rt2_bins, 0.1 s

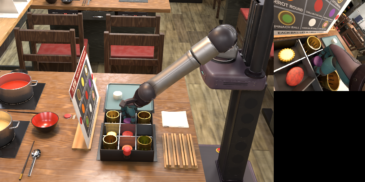R 495 249 52, 0 0 -100, 58 -82 0, 24, tips 15 19 124, 15 74 125, 6 43 69, -10 41 62, -22 40 56. Base. Camera 473 1589 1060, -1 -84 -54, -100 -1 3

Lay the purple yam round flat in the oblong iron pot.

0 128 128 126 128 128 128 229 128 128 128 128 128 128 128 128 128 128 128 128 128 128 128 128 128 128
